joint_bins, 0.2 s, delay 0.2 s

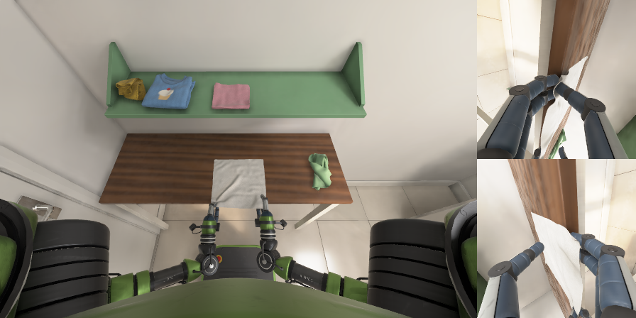R joints -67 -34 101 -111 -74 -56, 357 -105 823, 88 5 -47, -47 7 -88, 37, tips 0 -28 145, 12 26 147, -12 26 147. L joints -71 -34 97 -110 -79 -53, 345 111 804, 88 -6 -46, 47 7 88, 0, tips 0 5 145, 12 -5 147, -12 -3 146. Torso joints 625. Base. Camera 99 0 1617, 52 0 -85, 0 -100 0

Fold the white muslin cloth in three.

129 128 128 128 129 128 74 128 128 128 128 128 128 128 128 128 128 128 128 128 128 128 0 128 128 128 128 128 128 128 128 128 128 128 128 128
